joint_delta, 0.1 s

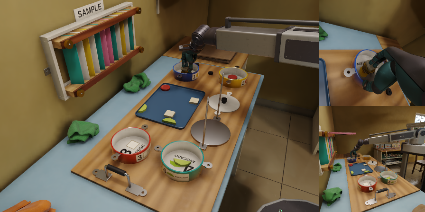R joints 44 80 216 -21 -48 36, 590 -581 78, 0 0 -100, 33 -94 0, 49, tips 15 16 122, 24 80 123, 7 80 123, -9 31 78, -18 32 70. Torso joints 694. Base. Camera 629 539 640, 8 -81 -58, -100 -8 -2

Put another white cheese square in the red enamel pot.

R509498485576533369499t500500500i500499500m500500500r500500499l500500500 B500500500
